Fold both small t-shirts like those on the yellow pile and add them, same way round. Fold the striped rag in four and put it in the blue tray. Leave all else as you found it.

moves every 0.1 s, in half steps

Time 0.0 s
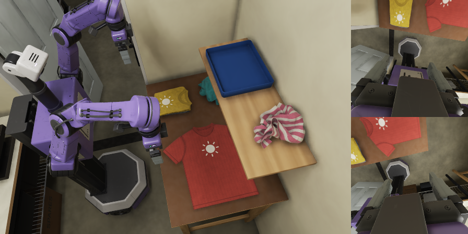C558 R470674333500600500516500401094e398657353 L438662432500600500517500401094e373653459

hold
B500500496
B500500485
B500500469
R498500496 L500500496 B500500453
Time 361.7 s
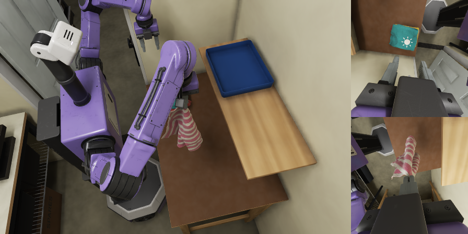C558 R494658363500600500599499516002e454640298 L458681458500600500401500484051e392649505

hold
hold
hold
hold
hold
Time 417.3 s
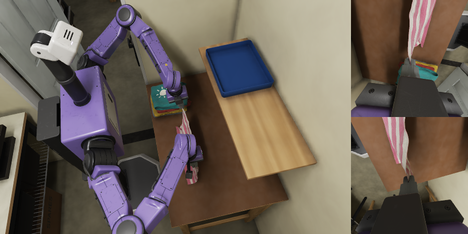C558 R502746344515599502597485516002e454679269 L489745421515599503402515484002e436657482

R535526506502500487500 L537526505501500486500
R535526506503500485500 L535528506501498486500
R535526506503500485500e509510504 L535526506502498487500
R535526506504500486500e513514507 L535526506502500487500
R537526505502500487500e513508507 L537526505502500487500e515518494
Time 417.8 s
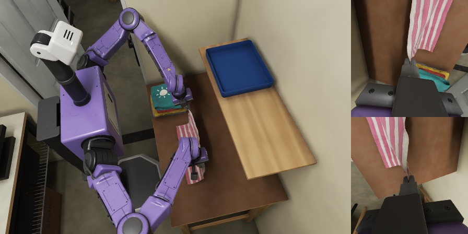C558 R510752345525597504595474516002e456680270 L497751422525597504404525484002e439659480

R537526505502500487500 L537528505501500486500e515518494
R537528505501500486500 L538528507501500486500e514520492
R535526506501500486500 L536526508501500486500e513516491
R535526506502500487500 L535526506502500487500e513516491
R537524505502500487500 L535524506502500487500e513516491
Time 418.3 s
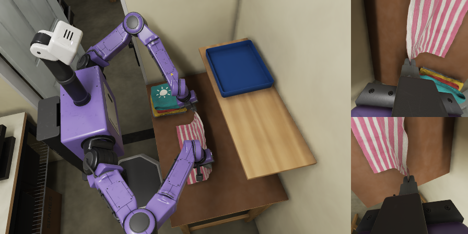C558 R518758346534594505592465516002e460681273 L505758423534594506407535485002e443663478

R537524505502500487500 L537524505502500487500e513518491
R537524505502500487500 L538524507502500487500
R536524508502500487500 L538526507502500487500
R536524508502500487500 L536524508502500487500
R536524508502500487500 L535524506501500486500
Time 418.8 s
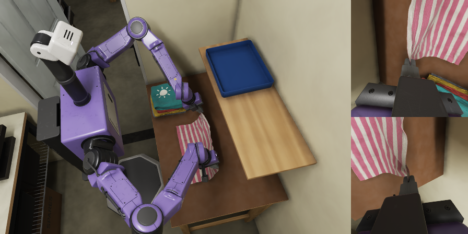C558 R526764348543590507589457515002e464681276 L514763425542590507411543485002e446667476

R537524505502500487500 L535524506501500486500
R537524505502500487500 L537524505502500487500
R537524505502500487500 L537524505502500487500
R537524505502500487500 L537524505502500487500e513528491
R537524505502500487500 L538524507502500487500
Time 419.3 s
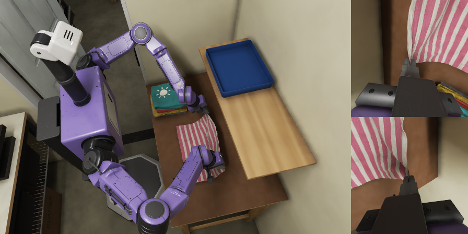C558 R535769349551586508585448514002e469682280 L522769426551586509416552486002e449672472

R537524505502500487500 L535524506501500488500
R536522508502500487500 L538524507501500488500
R538520507502500490500 L538522507502500490500
R538520507502500490500 L538520507502500490500
R540520506502500492500 L538518507502500490500
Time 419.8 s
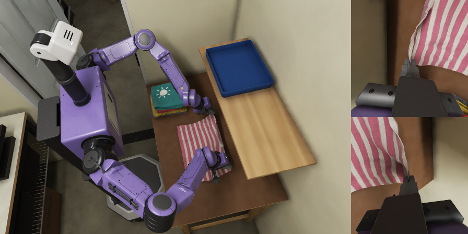C558 R543774351558581509580442514002e473685285 L531774428557581510420558487002e452678470

R540518506502500490500 L540520506502500490500
R538518507502500492500 L540520506502500492500e509536491
R538518507502500490500 L540520506501500493500e509536491
R540520506502500490500 L539518509500500491500
R540520506502500490500e516524521 L538518507502500490500
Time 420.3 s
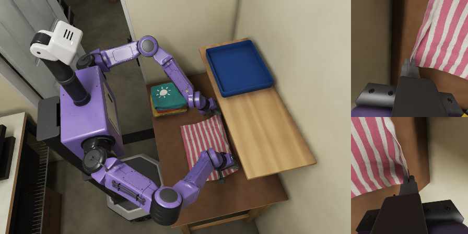C558 R553779352563577510576436513002e477688290 L540779429562578510423563487002e454686467

R537518505502500492500e514524518 L537520505502500490500
R531516504501500493500e511520517 L531516504502500492500
R524512503e510516515 L525512505
R513508502500500496500e504510507 L513508502
R505500502
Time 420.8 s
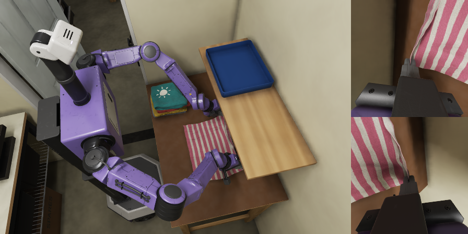C558 R558782353566574511573433512002e480692294 L546782430565575511426566488002e455691464

L498500501499500498500
hold
hold
hold
R493496499 L496498500
R486492499 L488494499
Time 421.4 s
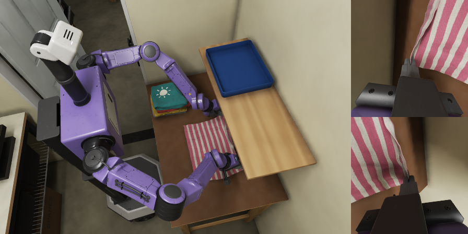C558 R558782353566574511573433512002e480692294 L545782430566574511427567488002e455691464

R478488496 L478490498
R470486495 L470486495
R468484495 L468484495
R466484496 L466484496
R466486496 L469486496
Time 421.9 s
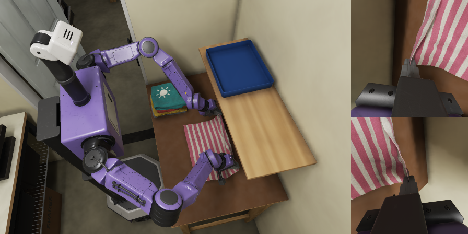C558 R552779352566574511573433512002e477690289 L539779429566574511427567488002e454686467

R466488496 L466490496501500497500
R465492494501500497500 L466492496
R465494494 L463494495501500497500e493490517
R463496495501500497500 L463496495501500497500
R463496495501500497500 L463498495
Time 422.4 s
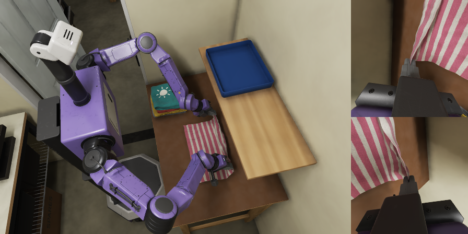C558 R544777351567573511572432512002e473690284 L531777428567573511428568488002e452683470

R463498495501500497500 L463498495501500497500
R463498495 L463498495501500497500
R463502495501500497500 L463502495501500497500
R465506494500500496500 L466506496501500497500
R465512494 L466510496501500497500
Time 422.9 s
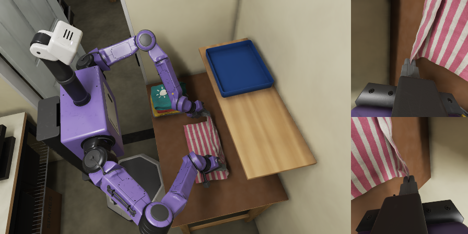C558 R536777349569572511571430512002e469691279 L523777427569572512429570489002e451681472

R468514495501500497500 L466514496500500496500
R468516495501500497500 L466516496
R468516495 L466516496501500497500e499512507
R466514496500500496500 L467514493501500497500e499514507
R465516494 L467514493
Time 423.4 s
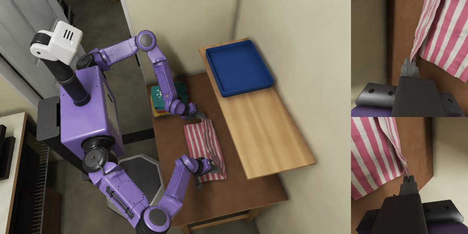C558 R528780348570570512569429512002e466694277 L515781426570570512431571489002e451683473

R468516495501500497500 L468518495501500497500
R469520494501500497500 L469520496501500497500
R470522495 L470522495501500497500
R470524495500500496500 L473524496501500497500
R473524496 L473524496500500496500
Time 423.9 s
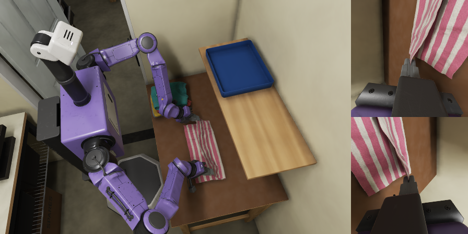C558 R521785347572569512568427511002e465697275 L509785425572569512432573489002e452687473

R473524496501500497500 L473524496
R478520496501500497500 L476520497501500497500
R478518505502498499500 L482516496
R473520521504496500500e550468548 L485512497501500497500
R480516509503498501500e589412602 L485512497
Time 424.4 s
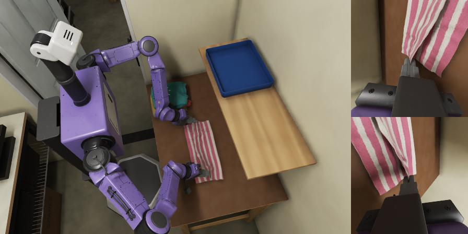C558 R515790348572568513567427511002e467698277 L504789424573567512433574490002e452691473

R486512491498502496500e612374658 L484516500
R494512476495504496500e586398658 L482522500499500498500
R486516482e556446626 L477524499501500497500
R481522490498502496500e533492582 L475524495
R476526493e520516550 L474524494502500495500
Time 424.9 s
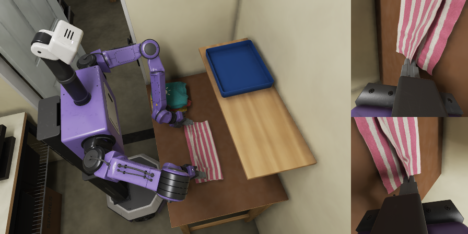C558 R512794346574566513565425511002e484681306 L499794423574566512435575490002e453695472

R474528494500500496500e515528533 L474526494
R478524496e510528524 L478524496
R481518499501500497500e509522520 L483518498501500497500
R488510499e505514513 L488510499
Re502508508
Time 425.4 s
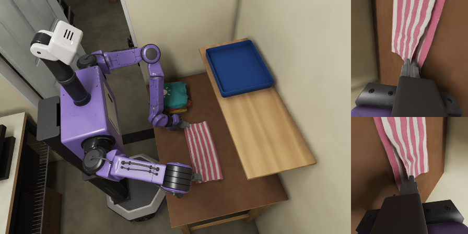C558 R507799345575565513564424511002e486686311 L495799422576564513437577490002e453700470

hold
L500500500
hold
R500500500499500498500
hold
hold
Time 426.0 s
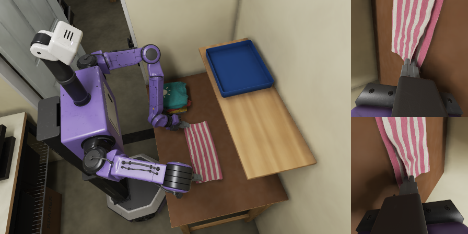C558 R507799345576564512563423511002e486686312 L494799422576564513437577490002e453700471

hold
R496498500500500500511 L493498499498500501511
R488498499 L487498498
R478498498 L478498496
R473498496 L473498496
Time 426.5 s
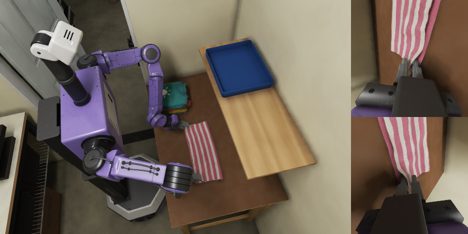C558 R505798344576564512563423511013e486687311 L493798422575565512436576489013e453700471

R469498496501500502500 L468496495499500503500e496508509
R468496495500500504500 L468494495498500505500
R468492495499502512500 L470492495499502512500
R472488494500504516506 L475490495500504516506
R482484496501510522500 L489484497502510521500
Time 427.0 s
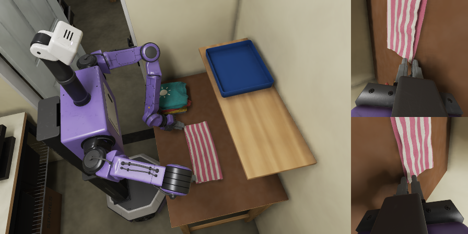C558 R498797343572568512568427510019e486685310 L486797421571569511432572490017e452699473

R492482498503514528504 L506480499503514528506
R499478498505518531500 L516478500505518531500
R502478499506520533504 L519478501506520533504
R502478499506520533500 L519478501506520533500
R500478500505520531505 L520478503505520531504
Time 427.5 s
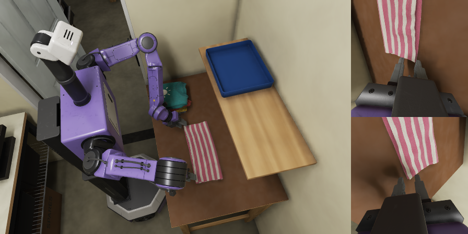C558 R498793343556583506583445498027e482670311 L488793421555583506416555503027e451685474

R499476498505520531500 L519478501505520531500
R499476498505520531504 L517476502505520531504
R500476500506520533500 L517476502505520531500
R500478500506520533504 L518476504505520531505
R500476500506520533500 L518476504505522531500
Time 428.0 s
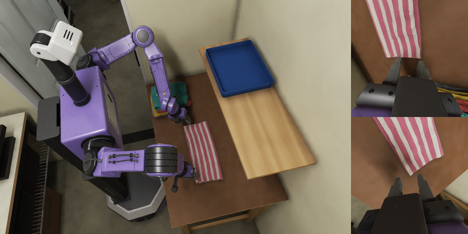C558 R497787342534594503593467482040e477655316 L492788422534594503407533518040e450674471

R499476503507518530500 L517476502507520530500
R501482502504514520500 L510484502504514520500
L504492500
hold
hold
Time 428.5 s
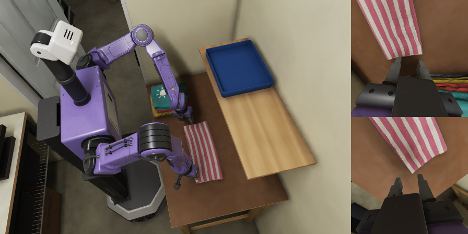C558 R498784343521598503594481472040e473649327 L495784422521598503406519527040e450673471

hold
hold
Re503504476
Re502510453
Re503516433
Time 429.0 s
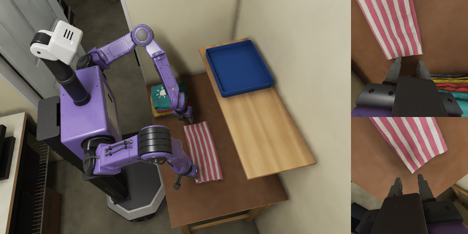C558 R498784343521598503594481472040e473649324 L495784422521598503406519527040e450673471

Re502522422
Re499530410
Re496540400
Re490552392
Re485562390
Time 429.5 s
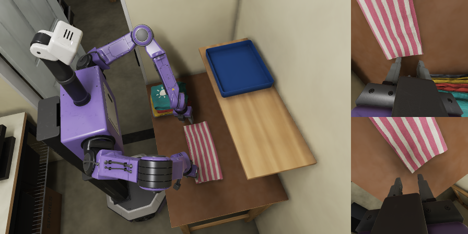C558 R497784343521598503594481472040e473656304 L495784422521598503406519527040e450673471

Re481568397
Re485550429
hold
hold
hold
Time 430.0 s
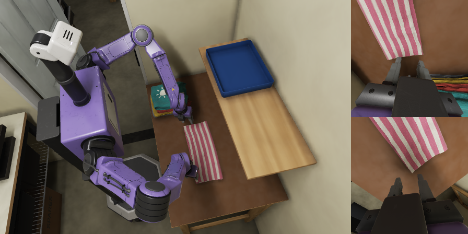C558 R497784342521598503594481472040e470666290 L495784422521598503406519527040e450673471

hold
R502500504500498500500 B500500498
R502500504 L500500496501502502500 B500500496
R503500505 L501500493 B500500493
R501500506 L504500491500502500500 B500500490
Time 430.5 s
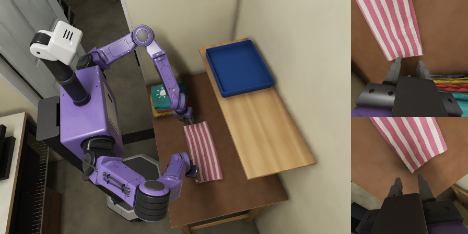C558 R497784342521598503594481472040e470666290 L495784420520598503406519529040e451673470

R503500510500498500500 L503500489500502500500 B500500488
R505500513500496500500 L502498487500504500500 B500500486
R508500519500494500500 L501500488 B500500484
R508498523500494500500 L502500490 B500500482
R510500527500494500500 L502500492500502500500 B500500480
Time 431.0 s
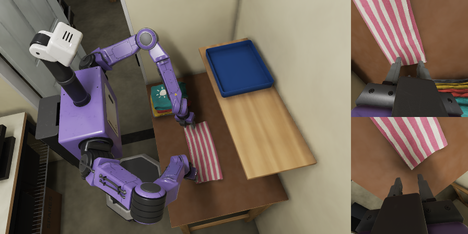C558 R496784339521598502594481470040e467665288 L497784412521598502408519535040e456674465

R512500530500492500500 L502498492e500506504 B500500479
R512500532500492500500 L502500492e500506504 B500500477
R513498536502492499500 L502500495500502500500 B500500477
R514498538502490499500 L502500495 B500500476
R515500542500490500500 B500500475
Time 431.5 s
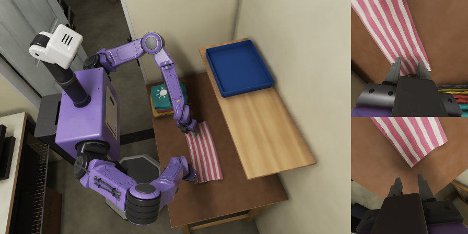C558 R496784338521598502593481469040e464665288 L499784402521598500412519543040e462675459

R515500542500490500500 L500500496 B500500474
R516500543500490500500e521504532 B500500475
R516498543500488500500e519508526 B500500476
R517500545500488500500 B500500476
R517498545502488499500 B500500476
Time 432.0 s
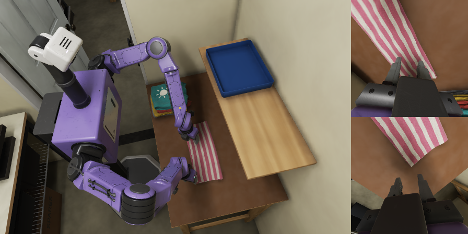C558 R496784337521598502593481469040e460666288 L501784390521598498416519552040e469675451

R516500543502490499500 L499498503 B500500477
R515500542500490500500 L500500504 B500500479
R514500540500490500500 L499500507 B500500481
R514500538500490500500 L499500507 B500500482
R514498535500490500500 L499500507498498501500 B500500484
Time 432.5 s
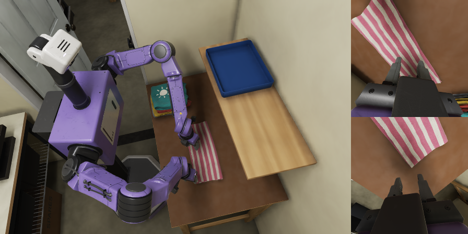C558 R496784338521598502593481469040e457667289 L501784383520598496421519558040e473675445

R513498534500492500500 L501500506 B500500486
R512500530500492500500 L502500508500496500500 B500500488
R510500527500494500500 L501500511 B500500490
R508500523500494500500e508508507 L499498512 B500500493
R508498519500496500500 L499500512500498500500 B500500496
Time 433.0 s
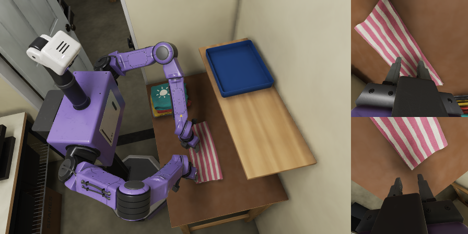C558 R497784340521598502594481471040e456668291 L501784380520598496422519559040e475674443

R506500515502496499500 L499500512
R504500512 L499500512500496500500
R503500510500498500500 L500500509
R504500507500498500500 L501500506
R502500504
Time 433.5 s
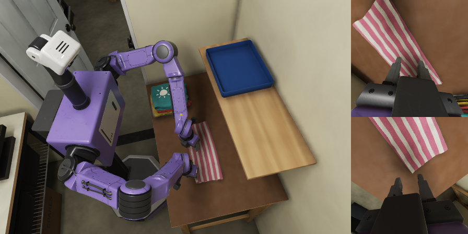C558 R497784343521598503594481472040e457669292 L501784381520598496421519558040e476674444

hold
hold
R498500505501506502500 L508500502501504502500
R498502513502514504500 L516502505502510504500
R497502524503524505500 L530504509506518506500
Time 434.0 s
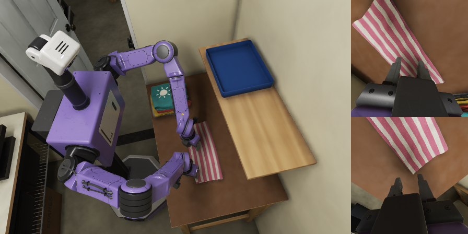C558 R497785344520598503593482468040e458669293 L503785382519598496423517561040e476674445

R496502531502532508500 L536506512506524508500
R496502536503536510500 L544506515507528510500
R496504534504538512505 L544508515507530510504
R494504535506538511500e512508527 L543506513507530510500
R494504535506538511500e511510526 L543506513506530508500
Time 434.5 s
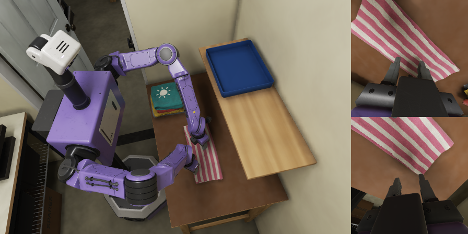C558 R496785352513599501581490442045e461669300 L512786385511599499437508577044e477681447

R495502537505538509500e512510527 L542506511506528508500
R496504539505538509500 L541508512506528508500
R499508546504538507500 L534510509504526507500
R501514549503538505500 L527512504503526505500
R504516554500538504500 L522514499500524504500
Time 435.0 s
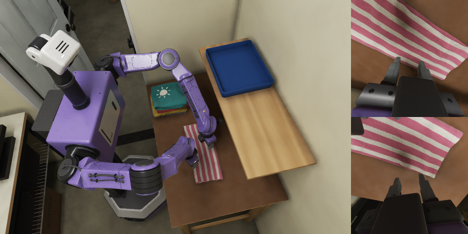C558 R496787362508600501561496421045e464672308 L520788387505600501455501589044e478689447

R502518555500538504500 L520514499500524504500
R503518557503538505500 L521514500498524505500
R505518556503538505500e509524547 L520514499498524505500
R505518556502538504500e507524546 L521516500500524504500
R504518554502538504500 L520516499500524504500
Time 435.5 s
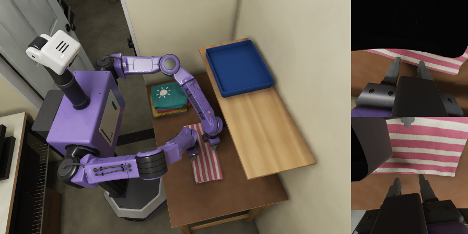C558 R497791374504600500535499406045e466676321 L525792387501600500472500596044e478695444

R503518553502536504500 L520516499500524504500
R502518546502532504500 L518516500499520503500
R501524531501522502500 L512524501499514503500
R500530513 L504530500
R501530502 L499530498
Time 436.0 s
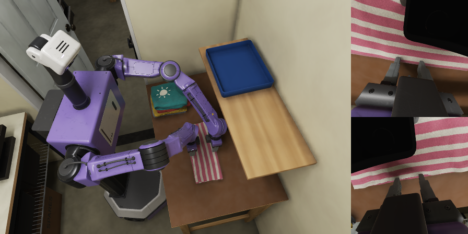C558 R497797382502600500516500401045e467682330 L528797387498600500484500599044e478702441

R500524500 L499524498
hold
hold
R500500500
hold
L500500500
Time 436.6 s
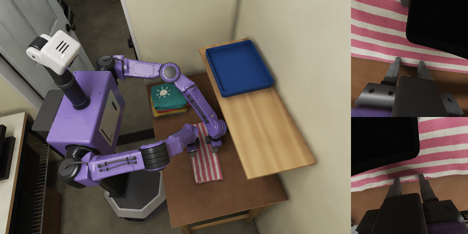C558 R498799382502600500517500401045e467684331 L528799387498600500484500599044e477704440

R499502498 L500502500
R499508498 L495510498
R499516498501500502500 L490516498e497512504
R500514500 L490514498499498498500
hold
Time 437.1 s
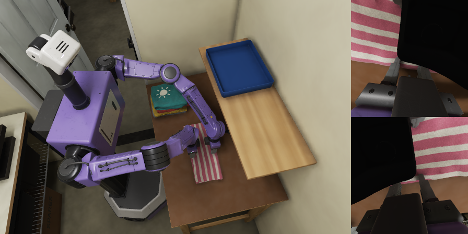C558 R498801382501600501517500401045e467686331 L526801387498600500484500599044e477705440

R500502500
hold
hold
L500502500
R500502500 L500504500
R500504500 L500508500
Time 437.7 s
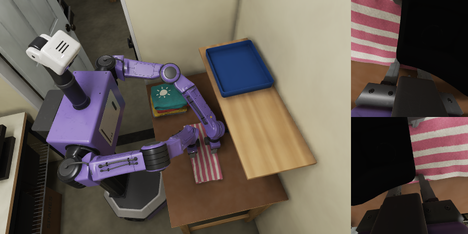C558 R498802382501600501517500401045e467686331 L526802387499600499483501599044e477705441

R500506500 L500508500
R500506500 L500508500
R500506500 L500508500
R500506500 L500510500
R500506500
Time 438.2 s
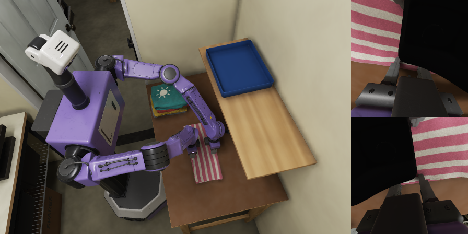C558 R497803382502600501517500401045e467687331 L526802387499600499483500599044e477706440

R500508500 L500508500
hold
R500506500500500500496 L500508500501500502497
hold
hold
hold
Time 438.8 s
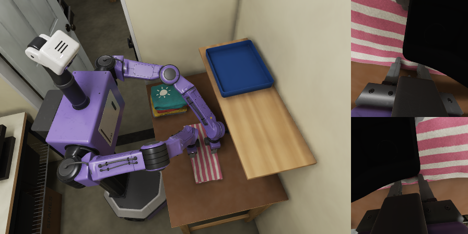C558 R498803382502600500517500401041e467687331 L526802387499600500483500599041e477706439

R500506500499500503495 L500508500500500500495
hold
hold
R500508500500500500500
R500506500500500500495 L500508500498500501495
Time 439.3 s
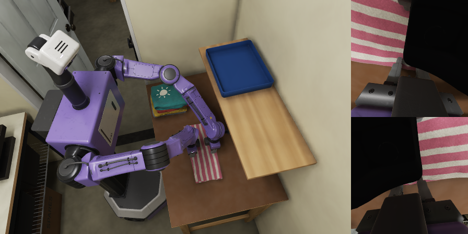C558 R498803382502600500517500401032e467687332 L526802386499600500483500599032e477706439

hold
hold
hold
R499508498501500502496 L500508500501500502495
hold
